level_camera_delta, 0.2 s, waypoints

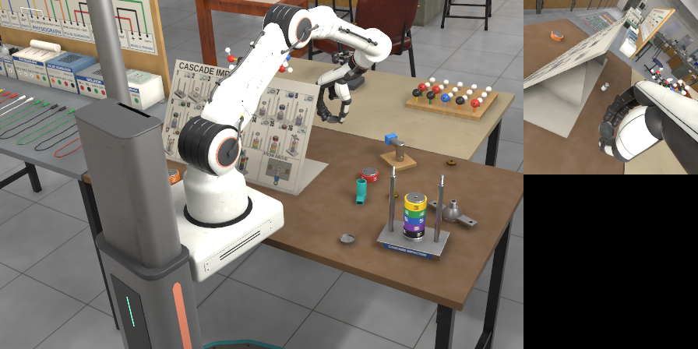R 164 933 1876, 0 100 1, -78 -1 63, 33, tips 22 39 176, 34 93 179, 9 92 178, -14 59 83, -31 58 75. Base. Camera 1083, -4 52 85, 100 7 0

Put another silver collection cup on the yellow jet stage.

R518463465499512500485t501507499i499495499m500497499r500500500l501500500 B500500500
